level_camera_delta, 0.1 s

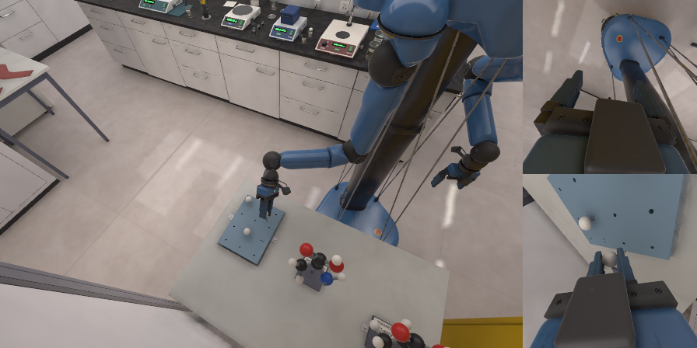R -42 911 383, -17 74 -65, 52 63 58, 26. L 738 939 510, 0 100 0, -99 0 12, 94. Base. Camera 1002, -5 84 53, 100 6 0

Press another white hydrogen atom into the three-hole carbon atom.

R518503466466503490474 L500500500
